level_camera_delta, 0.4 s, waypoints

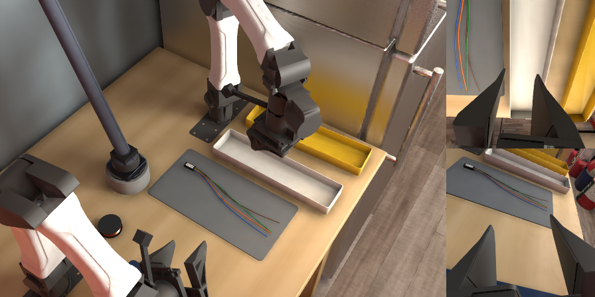R -59 864 499, 50 34 80, 82 -49 -30, 75. L 96 857 769, 0 100 2, 68 -1 73, 40. Camera 967, 1 75 66, 100 -1 0

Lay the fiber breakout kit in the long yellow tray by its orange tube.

R500500500 L434555376487499484500
